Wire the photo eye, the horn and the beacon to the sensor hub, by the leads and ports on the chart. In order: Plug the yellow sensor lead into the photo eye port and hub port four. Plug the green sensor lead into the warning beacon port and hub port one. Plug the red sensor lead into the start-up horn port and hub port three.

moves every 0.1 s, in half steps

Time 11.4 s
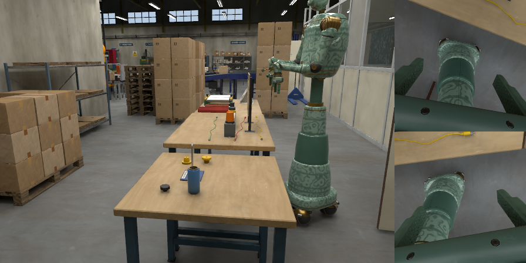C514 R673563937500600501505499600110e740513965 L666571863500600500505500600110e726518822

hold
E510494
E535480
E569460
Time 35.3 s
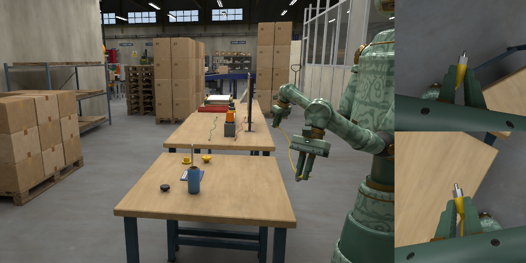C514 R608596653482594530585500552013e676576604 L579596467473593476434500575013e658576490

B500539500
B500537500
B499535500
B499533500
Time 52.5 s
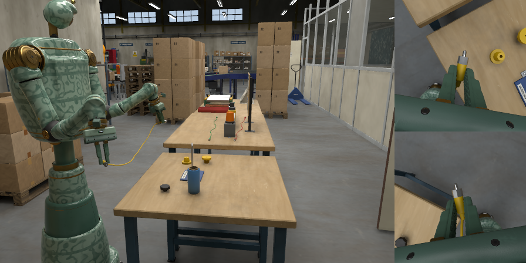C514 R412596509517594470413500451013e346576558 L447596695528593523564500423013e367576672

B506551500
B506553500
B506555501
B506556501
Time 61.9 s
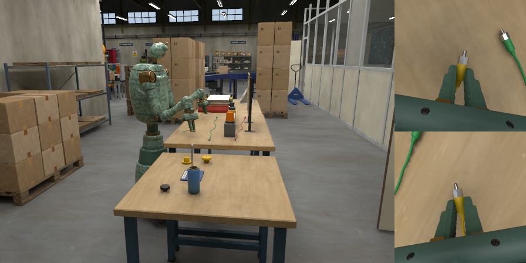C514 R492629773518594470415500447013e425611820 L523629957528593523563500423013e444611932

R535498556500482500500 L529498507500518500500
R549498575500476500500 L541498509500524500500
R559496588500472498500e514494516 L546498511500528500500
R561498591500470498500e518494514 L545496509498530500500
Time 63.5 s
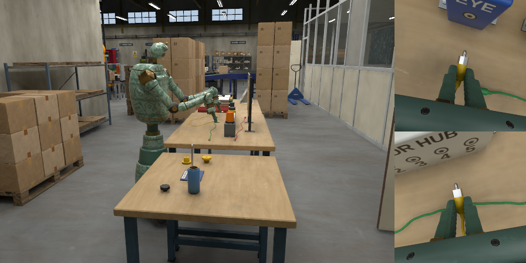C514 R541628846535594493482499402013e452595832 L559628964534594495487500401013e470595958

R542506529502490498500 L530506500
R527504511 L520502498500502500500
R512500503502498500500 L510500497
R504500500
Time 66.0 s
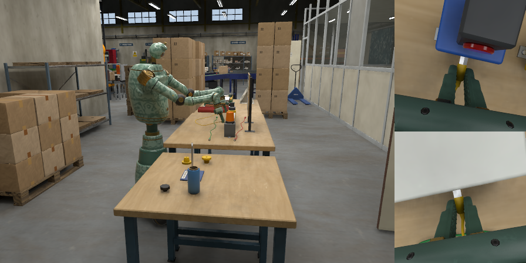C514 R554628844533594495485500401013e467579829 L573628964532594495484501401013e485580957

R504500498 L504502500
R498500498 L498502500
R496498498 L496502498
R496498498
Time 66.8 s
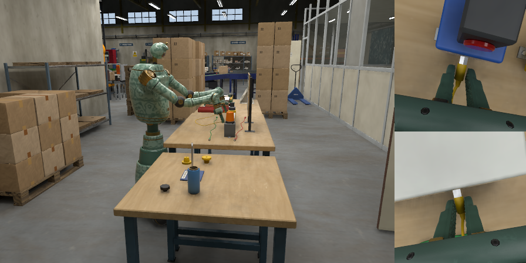C514 R554628844535593494485500401028e465583829 L573629964534594495485501401028e482583957

hold
L498500500
hold
hold
hold
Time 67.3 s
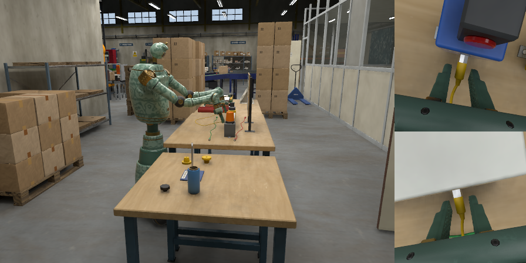C514 R554628844535593494485499401028e465582829 L572629964534594495485501401028e482584957

hold
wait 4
R494492501 L494490501
R488482499 L486480502
R477472493500504500500 L478472499500496500500
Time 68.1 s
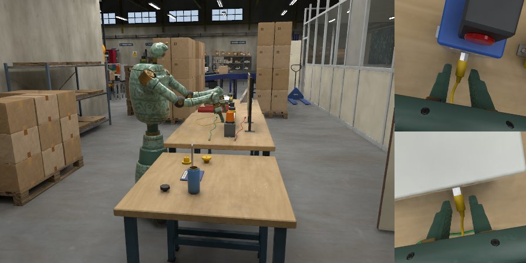C514 R553627844535593494485500401028e464584830 L571627964534594496485501401028e481585957

R472466481500510500500 L473468495500490500500
R469474461500520500500 L473476495500480500500
R471486445500528500500 L477486493500470500500
R474496433500534502500e484520484 L481494490500466500500
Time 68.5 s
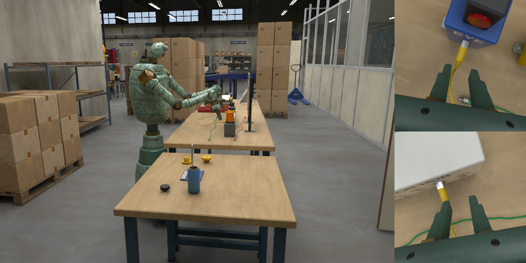C514 R548622839535593491475500403028e459589830 L566622963535594499496501400028e477590955

R477502426500536502503 L482498488500464500503
R477504424500536500500 L482500488500462500500
R477504424500536500500 L482502488498462500500
R475504424500536502500 L482502486498464500500
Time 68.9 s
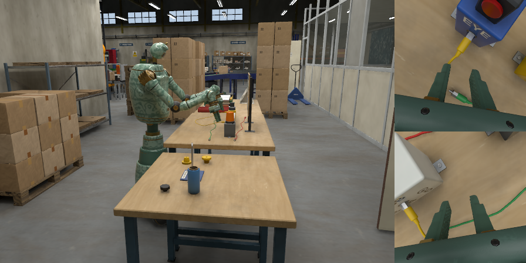C514 R543622821530594482448501414031e457592826 L562622961534594509526500404031e475593949

R477502424500536502500 L482502486500464500500
R477502424500536500500 L482502486500462500500
R475504424498536500500 L482504488500462502500
R475504426498536500500 L482504486500464502500
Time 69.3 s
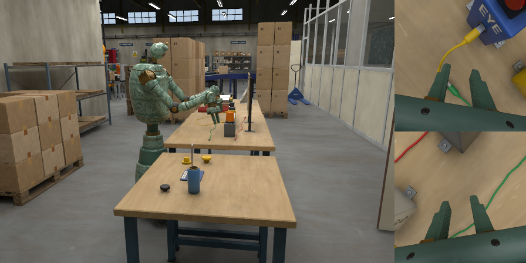C514 R538623805524594475427500431031e455594824 L559623958530594518552500414031e474595942

R475502426500536500503e499502478 L482502486500464500503e497504472
R475502426500536500500e501500476 L480502486500462500500e497502472
R475502426500536500500e503498477 L480502486500462500500
R475504428500536502500e506496479 L480502486500462500500
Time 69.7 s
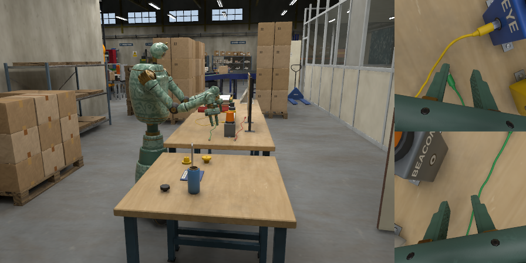C514 R532624789517594470412501453034e455594819 L555624955524594525573499432034e473596935

R475504426500536502500e505494477 L480502486500464500500
R475502426498536500500e507492475 L480502486500464502500
R475502428500536500500e507490473 L480502484500462502500
R473502427500536500500 L480504484500462500500
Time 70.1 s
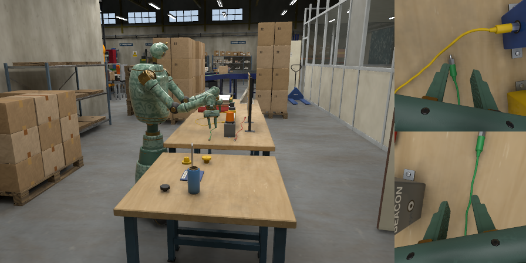C514 R527625773508594467402500478034e457592814 L551624952516594530589500455034e473595928

R475502428500536500500 L480504484500464500500
R476502430500534500500 L480502486500466500500
R478502436500532500500 L482500486500468500500
R482500452498524500500 L487500490500474500500
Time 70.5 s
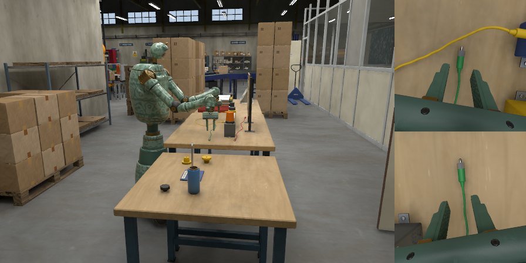C514 R522626758499594467400500504034e459589807 L547625949508594533598499479034e473593921

R489500471498516500500 L491502493500484500500
R494498487 L496502497500492500500
R498498496500502500500 L498500500
hold
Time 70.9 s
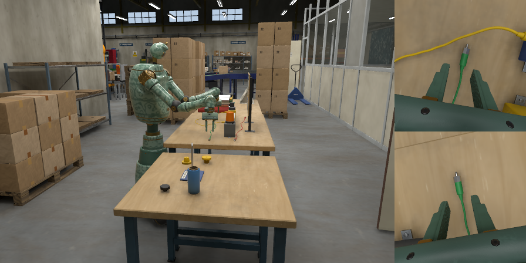C514 R521626754496594466401500511034e460588805 L546625947505594534599499487034e473592919

hold
R499512494 L503510506
R499524488500502500496 L505524509500502502496
R498536480 L510538513
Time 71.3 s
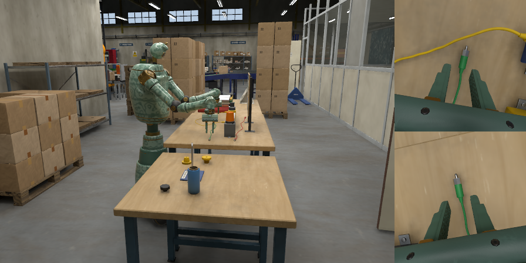C514 R521629753496594466401500512030e459588804 L547629949504594534599500486030e474592921

R497542478500502500500 L510544513
R496540482500502500500 L506540513500502500500
R498532486 L503532512
R499524492 L501524510
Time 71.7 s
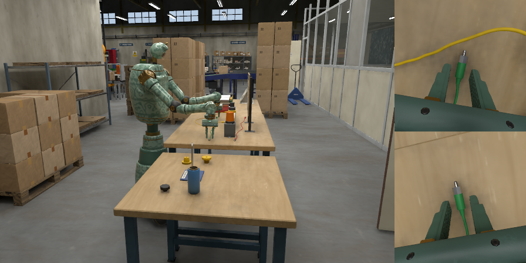C514 R521637749495594466401500513030e458588800 L548637952504594534599501486030e474593926

R499516494 L501516506
R498508496 L500508502e497504512
hold
hold
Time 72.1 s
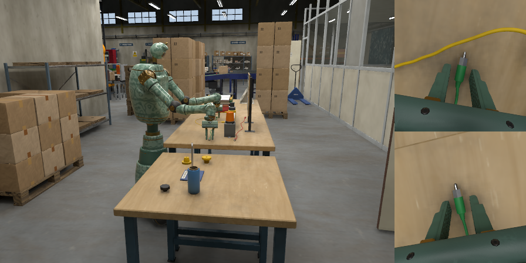C514 R520639748495594466401500513030e458588799 L548639952505594534599500486030e474594928

R500498502500500500470 L498498500500500500470
hold
hold
L500500500
hold
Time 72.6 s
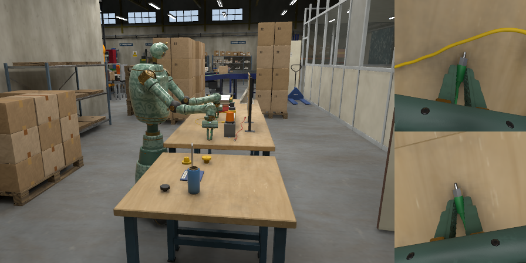C514 R521639748495594466401500513013e458588799 L548639952504594534599501486013e474594928

hold
R500490502 L500490498
R500480504500498500500e498504500 L499480494500502500500
R501472508500490500500e494506503 L500470484500510500500
R503470512500484500500 L499468472500518500500
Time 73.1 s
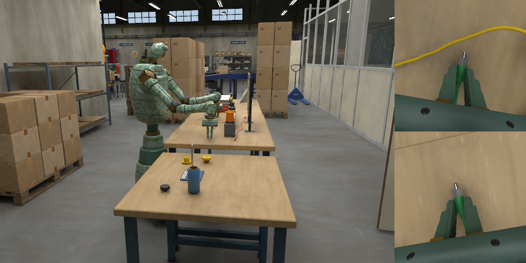C514 R521636749496594466401500510013e457589799 L548635950505594534598501482013e474594926

R506476519500474500500 L499476458500526500500
R507484521500466500500 L500486446500534500500
R509490523500464500500 L499492442500538500500
R511492527500464500500 L499494438500538500500
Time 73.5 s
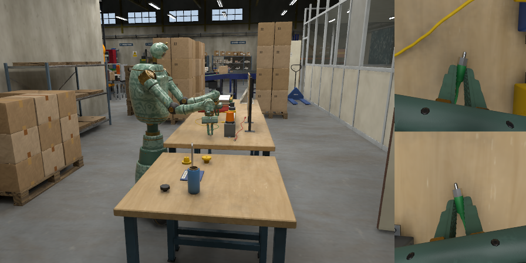C514 R523632754504594466401500488013e455592801 L548631940513594532592500460013e470596921

R510494529500462502500 L499494438498538500500
R510494529502462502500 L501494437498538500500
R509494527502462500500 L501494437500538500500e489506493
R509494527500464500500 L499496438500538500500e489506495
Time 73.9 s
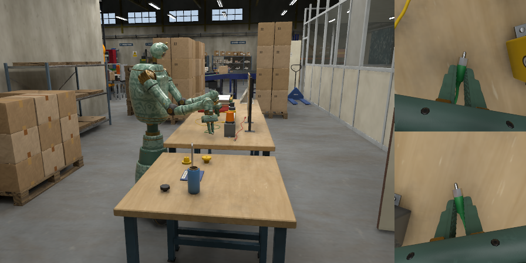C514 R525630760513594469408499460013e452594803 L549630926521594527577500436013e467597919

R509494527500464500500 L499494438498538500500e491506493
R510494529502462500500 L499494438498538500500e493502493
R510494529502462500500 L499496438500538502500e495502493
R508494529500464500500 L498494436500538500500e497500492
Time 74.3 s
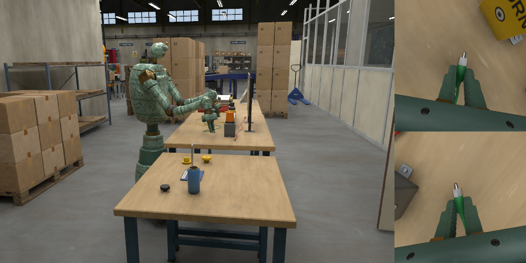C514 R527629766520594474423499437013e450597803 L548629913527594519556501417013e465598917

R508494529500464500500 L498494436498538500500
R510494529502462500500 L496494436498536500500
R508494529502462502500e493502489 L497494438498536500500
R508494529500462502500 L499494438500538500500
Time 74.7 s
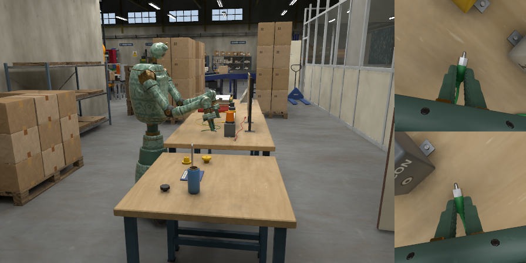C514 R529628772526595481443499418013e448598802 L548628899531594511531500405013e465598915

R508494529500464500500 L498494436500538500500
R510494529502464500500 L496494436498538500500
R511494527502464500500 L499494438498538500500
R513496525502464500500 L501496441498536500500
